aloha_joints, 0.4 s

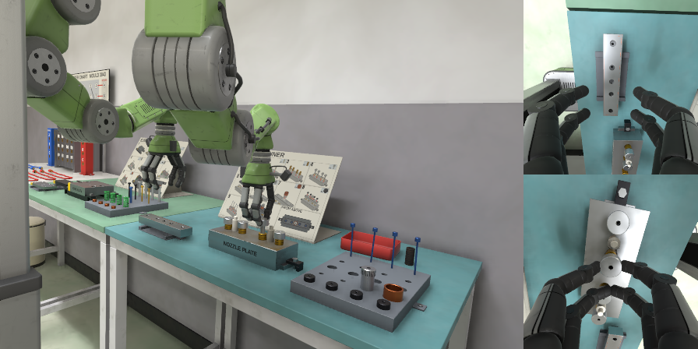R joints -27 0 49 55 132 130 -33, 490 7 77, 1 -1 -100, -98 -21 -1, 22, tips 18 -19 146, 18 19 146, -18 5 142, -18 -5 142. L joints 22 -26 74 63 123 144 -78, 431 336 129, 0 0 -100, 100 0 0, 60, tips 18 38 147, 18 -38 147, -18 -38 147, -18 38 147. Torso joints 832. Base. Camera -198 -546 299, 78 62 -12, 63 -78 6
[0.378, -0.448, 1.292, 1.093, 2.153, 2.510, -1.368, 0.47, 0.018, 0.038, 0.147, 0.018, -0.038, 0.147, -0.018, -0.038, 0.147, -0.018, 0.038, 0.147, -0.472, 0.000, 0.854, 0.961, 2.301, 2.276, -0.569, 0.17, 0.018, -0.019, 0.146, 0.018, 0.019, 0.146, -0.018, 0.005, 0.142, -0.018, -0.005, 0.142, 0.832, 0.000, 0.000, 0.000]

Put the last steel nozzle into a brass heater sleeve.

[0.378, -0.448, 1.292, 1.094, 2.153, 2.510, -1.368, 0.48, 0.018, 0.038, 0.147, 0.018, -0.038, 0.147, -0.018, -0.038, 0.147, -0.018, 0.038, 0.147, -0.471, 0.006, 0.823, 0.964, 2.323, 2.240, -0.547, 0.05, 0.018, 0.004, 0.136, 0.018, -0.015, 0.129, -0.018, -0.012, 0.132, -0.018, 0.011, 0.133, 0.832, 0.000, 0.000, 0.000]
